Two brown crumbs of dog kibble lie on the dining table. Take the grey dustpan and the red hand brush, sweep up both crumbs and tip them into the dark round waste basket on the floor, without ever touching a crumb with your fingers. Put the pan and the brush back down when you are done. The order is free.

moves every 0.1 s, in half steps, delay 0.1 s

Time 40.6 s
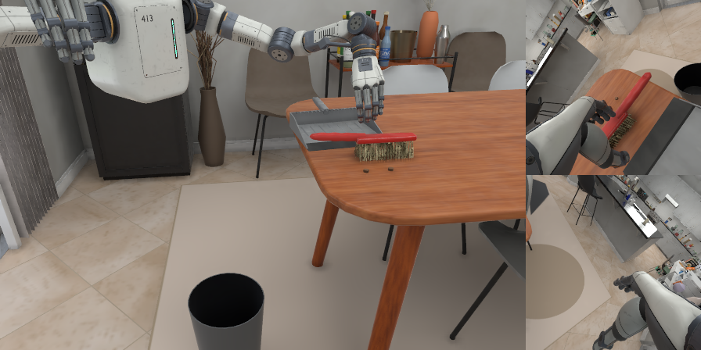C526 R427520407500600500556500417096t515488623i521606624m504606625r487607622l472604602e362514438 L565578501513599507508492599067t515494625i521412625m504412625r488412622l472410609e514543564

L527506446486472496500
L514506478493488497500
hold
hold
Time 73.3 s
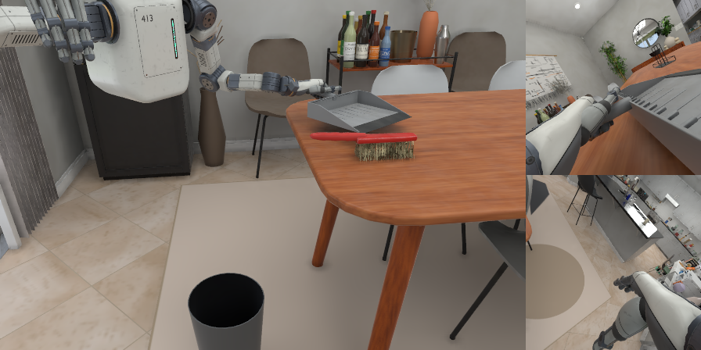C526 R427519407500600500556500417096t515488623i521606624m504606625r487607622l472604602e362514438 L552599581557581512429557458000t565404579i521456579m505456574r488458568l471455565e453576607

L500542500
L501524498
L498512499
Lm500500496
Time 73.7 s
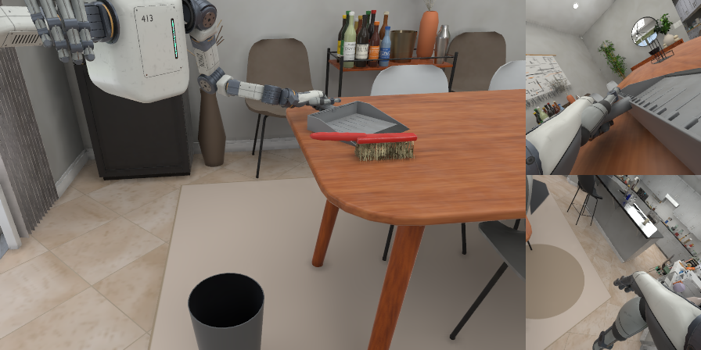C526 R427519407500600500556500417096t515488623i521606624m504606625r487607622l472604602e362514438 L552606581558581513429557459000t565404579i521456579m505456574r488458568l471455565e451577605

hold
hold
L500504500i500499500m500499500r500499501l500500502
Li500490512m500491517r500494516l500497509
Li501472523m500474531r499479531l498486521
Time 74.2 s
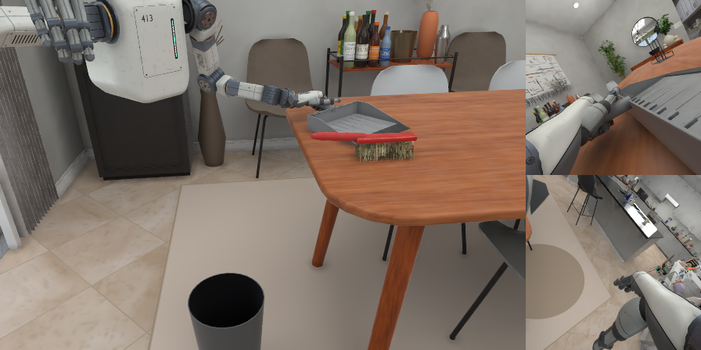C526 R427520407500600500556500417096t515488623i521606624m504606625r487607622l472604602e362514438 L552607580558581512429557459000t565404579i521456580m505456575r488457570l472455567e451577605

Lt500501500i501467522m501465531r499467532l496481521
Li500475512m501474518l496481514
Lt500501500i501487503m499487506l499489505
Lm499491502r499494502l500494502
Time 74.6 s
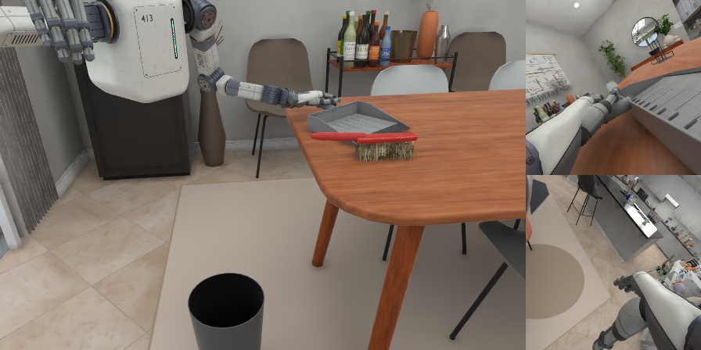C526 R427520407500600500556500417096t515488623i521606624m504606625r487607622l472604602e362514438 L552607580558581512429557459000t564404579i522422605m506423610r487426605l468435590e451577605

hold
L501496503t500500501
L504478506r500499500
L508456508503500499500e506494507
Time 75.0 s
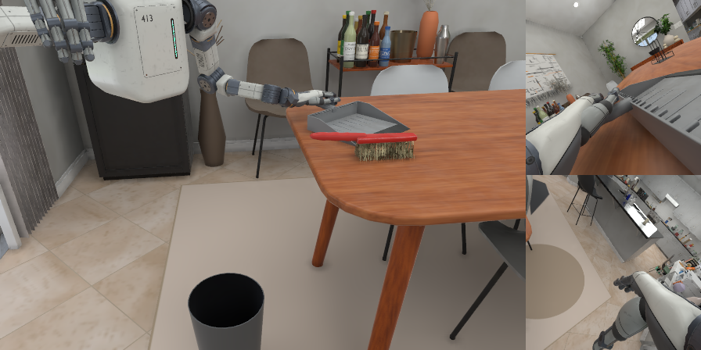C526 R427520407500600500556500417096t515488623i521606624m504606625r487607622l472604602e362514438 L552606581557581512429556458000t564404580i523419605m504416611r486422606l468431591e451577605

L510436508
L505420504
L497412497t501500500
L492416494
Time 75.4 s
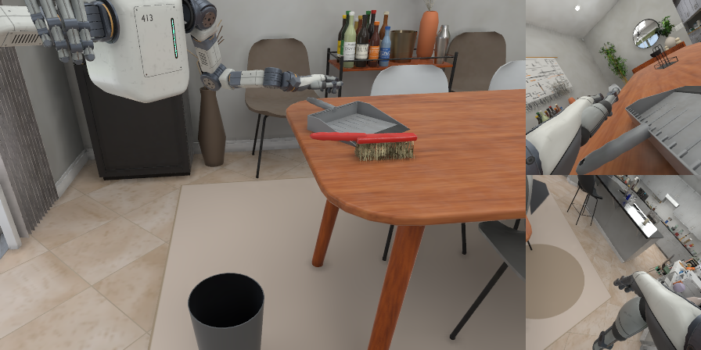C526 R427519407500600500557500417096t515488623i521606624m504606625r487607622l472604602e362514438 L553591582558581512429557459000t564404580i523419605m504416611r487422606l468431591e454575608

L492428494
L495452496
L497478497
hold
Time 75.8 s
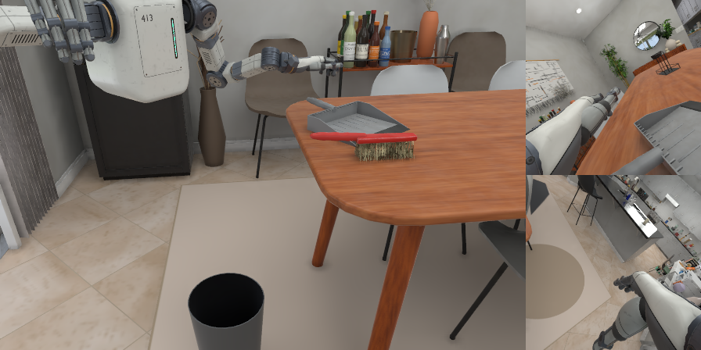C526 R427520407500600500556500417096t515488623i521606624m504606625r487607622l472604602e362514438 L552577581558581512429557459000t565404580i523419605m504416611r487422606l468431591e458573610

hold
hold
hold
hold
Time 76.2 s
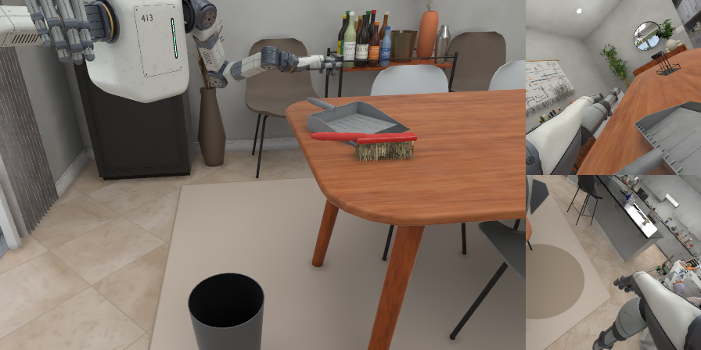C526 R427519407500600500556500417096t515488623i521606624m504606625r487607622l472604602e362514438 L552577581558581512429557459000t565404580i523419605m504416611r487422606l468431591e459573610

hold
hold
hold
hold
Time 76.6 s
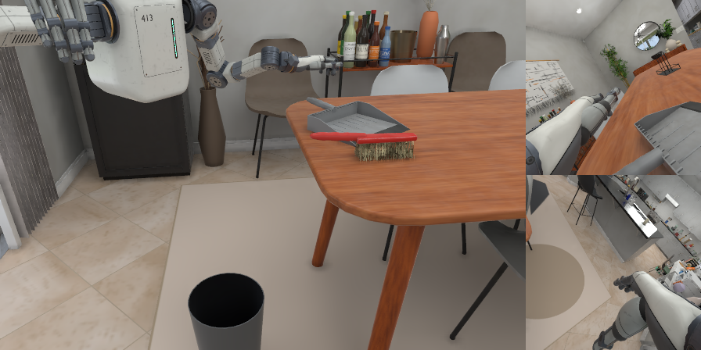C526 R427519407500600500556500417096t515488623i521606624m504606625r487607622l472604602e362514438 L552577581558581512429557459000t565404580i523419605m504416611r487422606l468431591e459573610

done
